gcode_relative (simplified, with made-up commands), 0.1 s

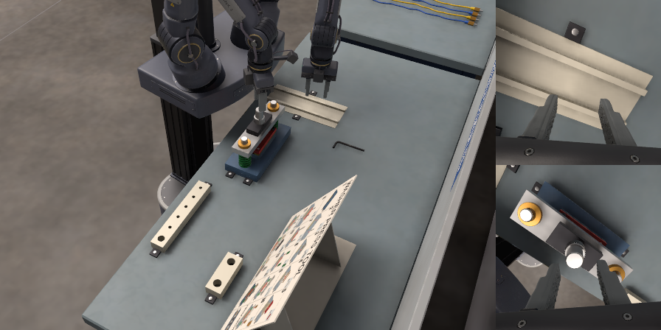R 312 -160 211, 0 0 -100, 78 -63 0, 42. L 339 122 72, -1 0 -100, 89 46 -1, 48. Base. Camera 975 -1068 1165, -42 53 -74, 79 61 0

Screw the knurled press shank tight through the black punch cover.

T1 G91 G1 X12.7 Y-10.7 Z8.9 A0.1 B0.0 C5.7 S42.5
T2 G91 G1 X0.3 Y-0.2 Z-0.1
